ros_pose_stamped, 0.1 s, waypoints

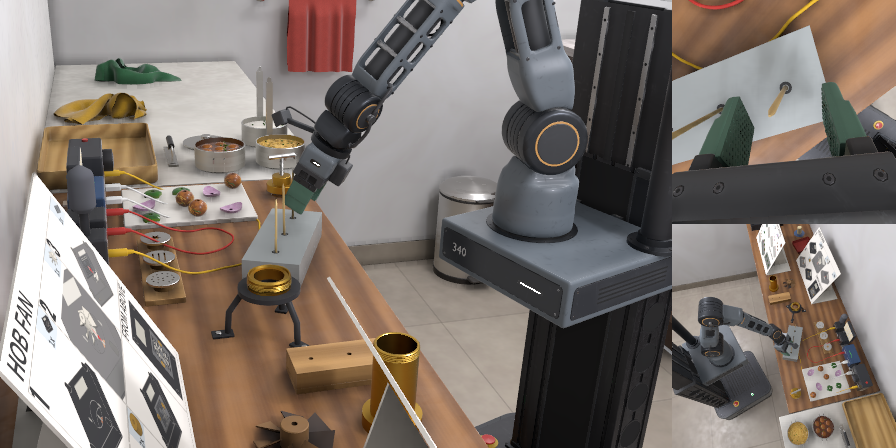R 417 -194 89, 29 -34 -89, -78 -63 -1, 60. Base. Camera 1089 912 576, -52 -77 -38, -84 55 3
pose: {position: {x: 0.4168, y: -0.1941, z: 0.0887}, orientation: {x: 0.877, y: -0.422, z: 0.209, w: 0.095}}
gripper: {position: 0.0600}
base: {forward: 0.0000, left: 0.0000, turn_left: 0.000}

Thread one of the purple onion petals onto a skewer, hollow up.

pose: {position: {x: 0.4168, y: -0.1943, z: 0.0888}, orientation: {x: 0.878, y: -0.425, z: 0.202, w: 0.094}}
gripper: {position: 0.0630}
base: {forward: 0.0001, left: 0.0000, turn_left: 0.001}
